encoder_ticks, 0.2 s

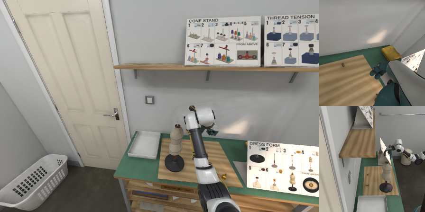R joints 40 11 93 -21 -107 57, 546 -380 336, 16 8 -98, 35 -94 -2, 80, tips 15 -1 124, 24 93 125, 6 94 125, -10 40 66, -21 39 59. Torso joints 456. Base. Camera 83 -19 789, 88 -15 -44, -17 -99 0
2505,2172,3106,1811,826,2697,80,15,-1,124,24,93,125,6,94,125,-10,40,66,-21,39,59,456,0,0,2048

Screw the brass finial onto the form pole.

2459,2194,3104,1796,834,2804,73,15,3,124,24,90,125,6,89,125,-10,40,67,-21,39,59,456,0,0,2048
